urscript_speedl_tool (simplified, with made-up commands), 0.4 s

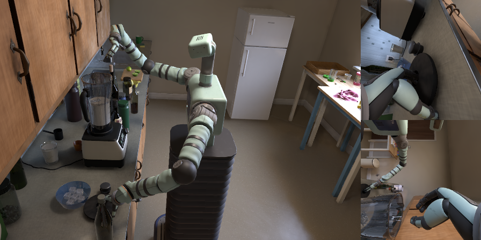R -342 460 1411, -45 65 -62, 52 -37 -77, 20, tips 12 23 105, 18 56 105, 3 56 105. L -261 1019 886, -27 93 -26, 68 0 -74, 70, tips 13 2 105, 18 -80 105, 4 -81 105. Base. Camera 1036, 4 50 87, 100 -7 0

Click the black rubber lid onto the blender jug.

right: speedl(in_tool([0.000, 0.000, 0.000, 0.00, 0.00, 0.00]), a=5)
right: rq_move(194)
right: set_thumb([0.000, 0.000, 0.000])
right: set_index([0.000, 0.000, 0.000])
right: set_middle([0.000, 0.000, 0.000])
left: speedl(in_tool([0.000, 0.000, 0.000, 0.00, 0.00, 0.00]), a=5)
left: rq_move(138)
left: set_thumb([0.000, -0.026, 0.000])
left: set_index([0.000, 0.030, 0.000])
left: set_middle([0.000, 0.027, 0.000])
set_base([0.000, 0.000, 0.000])
